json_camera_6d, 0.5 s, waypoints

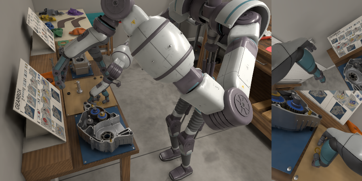R -239 89 1336, -3 79 62, -94 20 -29, 22, tips 24 28 134, 25 87 135, 9 54 92. L -167 -44 659, -3 79 62, 94 -19 29, 119, tips 22 14 152, 30 -130 154, 6 -130 154. Base. Camera 895, 3 -79 -61
{"right": {"position": [-0.239, 0.089, 1.336], "rotation": [0.347, 0.584, -0.733, -0.937, 0.195, -0.288], "gripper": 0.022, "thumb": [0.024, 0.028, 0.134], "index": [0.025, 0.087, 0.135], "middle": [0.009, 0.054, 0.092]}, "left": {"position": [-0.167, -0.044, 0.659], "rotation": [-0.346, -0.585, 0.733, 0.938, -0.195, 0.287], "gripper": 0.119, "thumb": [0.022, 0.014, 0.152], "index": [0.030, -0.130, 0.154], "middle": [0.006, -0.130, 0.154]}, "base": [0.000, 0.000, 0.000]}

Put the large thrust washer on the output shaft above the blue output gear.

{"right": {"position": [-0.239, 0.090, 1.337], "rotation": [0.348, 0.585, -0.733, -0.937, 0.196, -0.288], "gripper": 0.012, "thumb": [0.024, 0.036, 0.133], "index": [0.026, 0.079, 0.135], "middle": [0.009, 0.054, 0.093]}, "left": {"position": [-0.167, -0.044, 0.659], "rotation": [-0.346, -0.585, 0.733, 0.938, -0.195, 0.288], "gripper": 0.119, "thumb": [0.022, 0.014, 0.152], "index": [0.030, -0.130, 0.154], "middle": [0.006, -0.130, 0.154]}, "base": [0.000, 0.000, 0.000]}
